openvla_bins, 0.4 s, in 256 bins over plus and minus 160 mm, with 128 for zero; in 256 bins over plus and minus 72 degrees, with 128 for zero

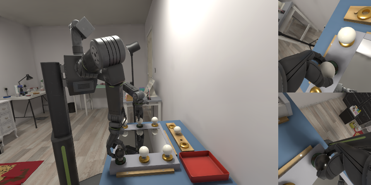R -97 299 643, 50 81 32, -85 53 -3, 43, tips 10 12 104, 20 67 105, 5 68 105, -9 36 47, -18 35 43. L 5 219 1014, -14 95 -26, -22 -29 -93, 43, tips 11 -11 104, 20 -67 105, 4 -66 105, -9 -35 48, -18 -35 43. Base. Camera 506, -4 -98 -20

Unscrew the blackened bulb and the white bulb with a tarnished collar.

129 127 128 126 79 118 89 127 118 130 128 133 129 128 134 130 128 128 128 128 128 128 127 128 128 127 79 118 89 126 139 130 129 123 129 128 123 130 128 128 128 128 128 128 128 128 128
